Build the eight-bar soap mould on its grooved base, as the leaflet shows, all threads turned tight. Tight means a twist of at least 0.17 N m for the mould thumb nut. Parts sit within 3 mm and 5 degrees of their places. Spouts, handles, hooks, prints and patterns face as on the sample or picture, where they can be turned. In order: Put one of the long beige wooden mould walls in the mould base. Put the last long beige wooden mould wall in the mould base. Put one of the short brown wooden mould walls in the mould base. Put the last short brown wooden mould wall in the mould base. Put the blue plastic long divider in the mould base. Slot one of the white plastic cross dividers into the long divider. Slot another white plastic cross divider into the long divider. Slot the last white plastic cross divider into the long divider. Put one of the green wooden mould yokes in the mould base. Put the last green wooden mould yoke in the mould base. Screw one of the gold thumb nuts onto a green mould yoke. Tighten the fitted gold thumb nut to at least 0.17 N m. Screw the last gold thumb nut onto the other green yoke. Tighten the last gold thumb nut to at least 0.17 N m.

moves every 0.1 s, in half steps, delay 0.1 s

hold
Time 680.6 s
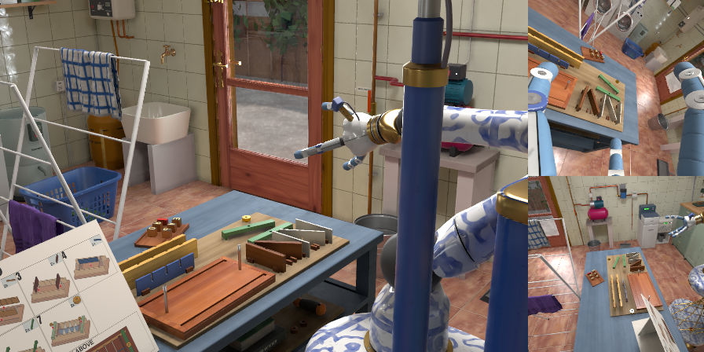C519 R531599592438535570572489569142t500418647i571541647m429541647e628580491

hold
Re509510512
hold
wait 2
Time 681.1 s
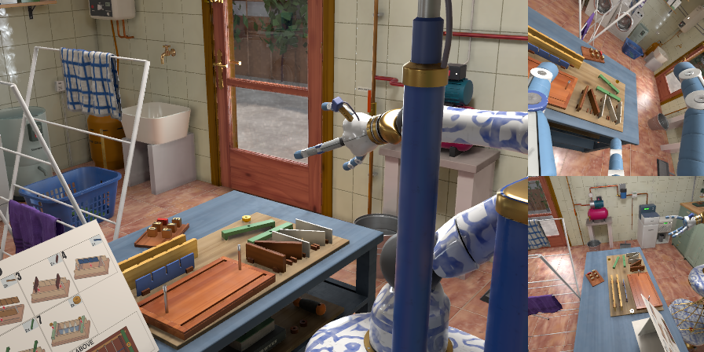C519 R531599592438535570572489569142t500418647i571541647m429541647e629581492

hold
hold
B501499500
B506495500
B514489500
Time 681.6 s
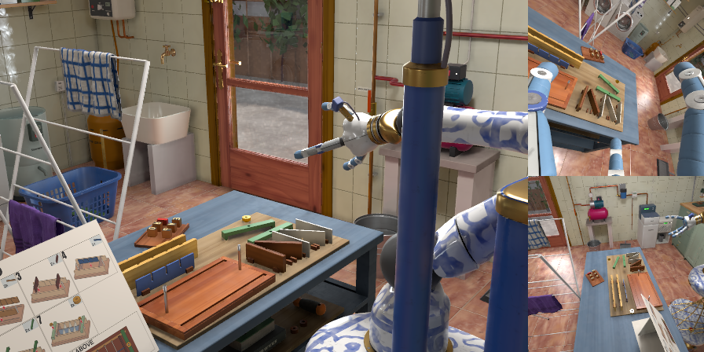C519 R531599592438535570572489569142t500418647i571541647m429541647e629581492

B524482500
B533475500
B540469499
B545464499
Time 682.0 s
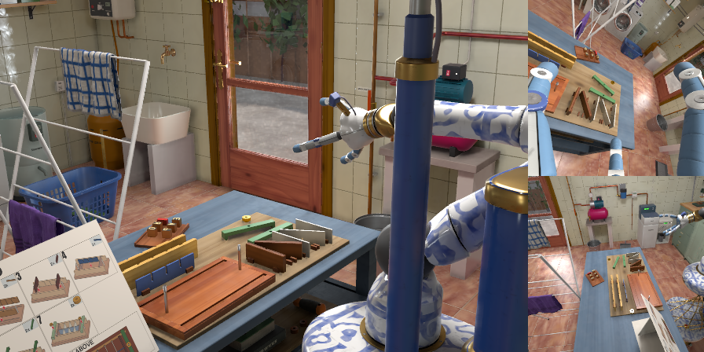C519 R531599606438535571572489569142t500418647i571541647m429541647e629581504

B549461499
B551460500
B552460500
B550460500
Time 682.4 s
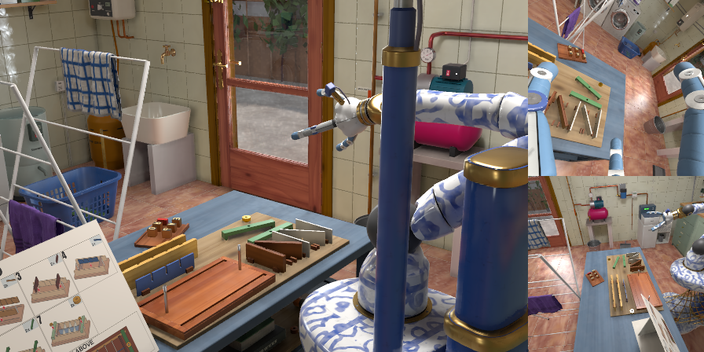C519 R531599632438535571572489568142t500418647i571541647m429541647e629581529

B547463499
B542467499
B536472499
B528478500
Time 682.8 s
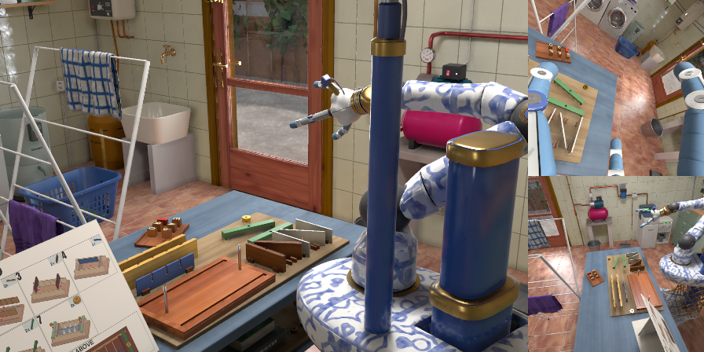C519 R531599657439535571572489568142t500418647i571541647m429541647e629581554

B520484500
B511492500
hold
hold
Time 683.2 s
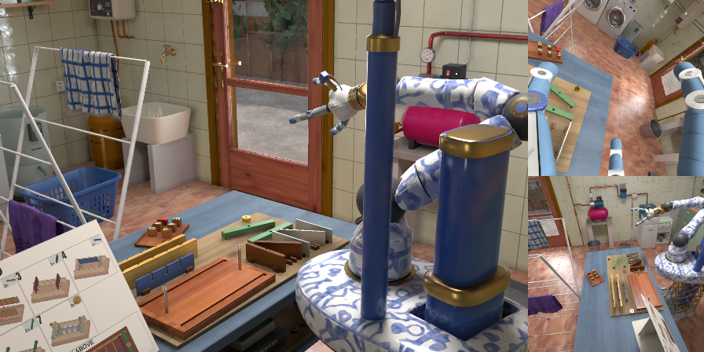C519 R531599666439535571572489568142t500418647i571541647m429541647e629581566

hold
hold
hold
hold
hold
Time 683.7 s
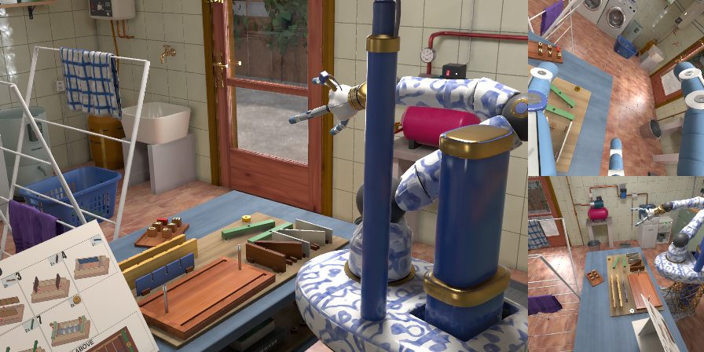C519 R531599665439535571572489568142t500418647i571541647m429541647e629581565

R494500503499500497500t500503500i497499500m503499500
R487502507500498496500t500509500i493496500m507496500
R474508513501496489500t500512500i490494500m510494500
R461514520501494482500t500510500i491494500m509494500
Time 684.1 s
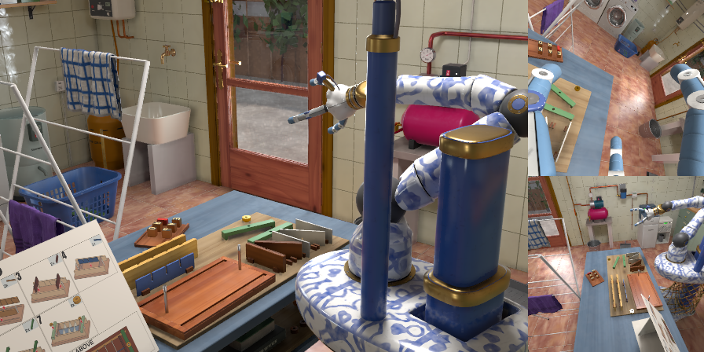C519 R529600666439537570571487569136t500424647i566538647m434538647e628579567

R442520525499492477500t500508500i491495500m509495500
R428526526500490472500t500506500i491495500m509495500e429426557
R418532520501488469500t500505500i491495500m509495500e416424561
R410536514501486466500t500505500i491495500m509495500
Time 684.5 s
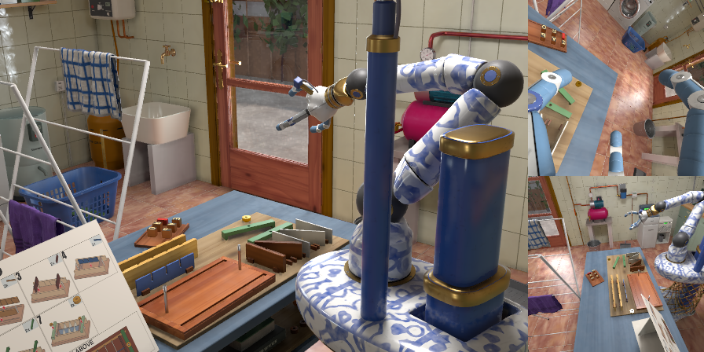C519 R517605671442547566563475573111t500435647i554531647m446531647e617566576

R404536504500484468500t500507500i491495500m509495500
R401536493500484468500t500508500i491494500m509494500
R402536479499482469500t500508500i490494500m510494500
R404536471499482469500t500508500i490494500m510494500e406472537
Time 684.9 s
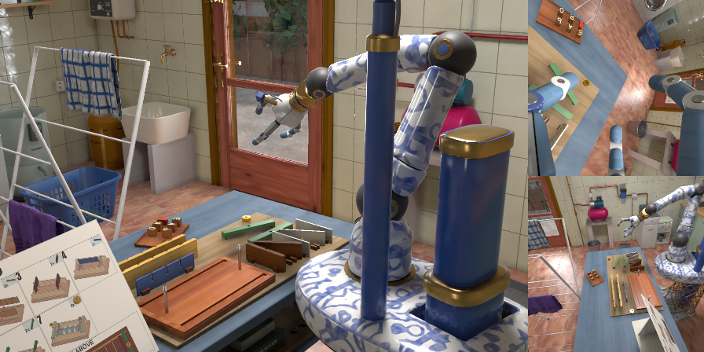C519 R497613671448561560547461579090t500443647i544525647m456525647e596553587

R416536462499480469500t500508500i490494500m510494500e414480530
R423536453497478469500t500508500i489494500m511494500e421484518
R437536444496478470500t500509500i489494500m511494500e429488508
R447538438496478470500t500512499i489494499m511494499e437492502
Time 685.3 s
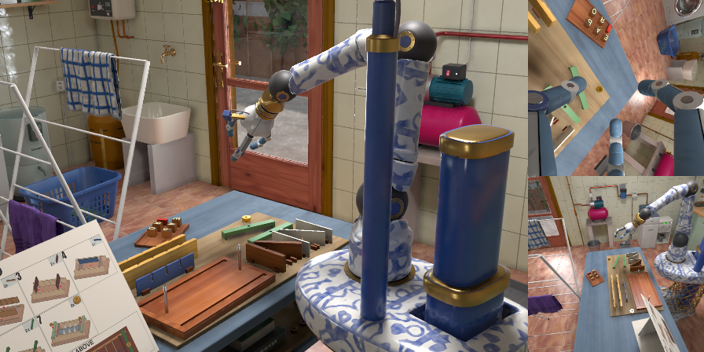C519 R479621662455573552525454585065t500453647i532518647m468518647e577547593

R457538437495476472500t500512499i489494499m511494499e443492496
R464538437493474471500t500513500i495497500m505497500
R467540440493474471500t500512500i496498500m504498500
R464538445492474473500t500511500i497498500m503498500
